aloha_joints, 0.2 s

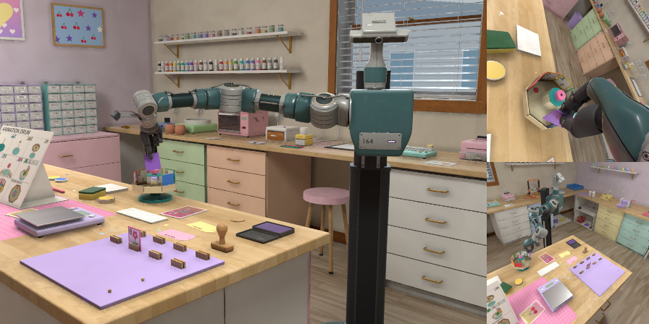R joints 52 102 -62 54 66 -107 105, 117 -784 186, -9 11 -99, -93 -36 5, 0, tips 14 39 124, 23 50 125, 6 52 125, -10 42 56, -22 42 51. Torso joints 629. Base. Camera 1809 -99 459, -97 -20 -16, -20 98 0
[0.906, 1.785, -1.075, 0.939, 1.152, -1.875, 1.833, 0.00, 0.014, 0.039, 0.124, 0.023, 0.050, 0.125, 0.006, 0.052, 0.125, -0.010, 0.042, 0.056, -0.022, 0.042, 0.051, 0.629, 0.000, 0.000, 0.000]

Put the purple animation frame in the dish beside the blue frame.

[0.898, 1.759, -1.086, 0.868, 1.152, -1.875, 1.855, 0.00, 0.017, 0.052, 0.119, 0.021, 0.043, 0.123, 0.006, 0.047, 0.121, -0.011, 0.043, 0.055, -0.021, 0.041, 0.051, 0.630, 0.000, 0.000, 0.000]
